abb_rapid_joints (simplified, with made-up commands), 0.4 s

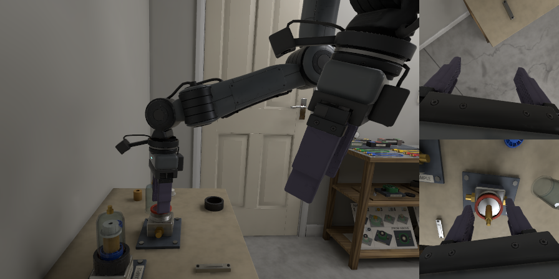R joints -1 -7 -7 76 22 -72 149, 414 -174 84, 4 1 -100, 29 -96 0, 56. L joints -37 17 -35 134 36 -77 138, 202 116 253, 19 -17 -97, -67 -74 0, 94. Torso joints 664. Base. Camera 353 384 344, -9 -98 -19, -100 8 4
T_ROB_R: MoveAbsJ [-0.5,-6.8,-6.9,75.8,21.5,-72.4,149.1], v10, fine, tool0;
T_ROB_R: g_MoveTo 55.7;
T_ROB_L: MoveAbsJ [-37.2,17.4,-35.3,133.6,35.9,-76.7,138.3], v10, fine, tool0;
T_ROB_L: g_MoveTo 94.0;
Set_torso [664.1];
Set_base [0.0,0.0,0.0];

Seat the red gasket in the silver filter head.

T_ROB_R: MoveAbsJ [0.9,-6.0,-8.6,74.1,23.1,-74.5,149.4], v20, fine, tool0;
T_ROB_L: MoveAbsJ [-37.3,17.4,-35.3,133.6,35.8,-76.7,138.3], v10, fine, tool0;
Set_base [-0.1,-0.1,0.0];
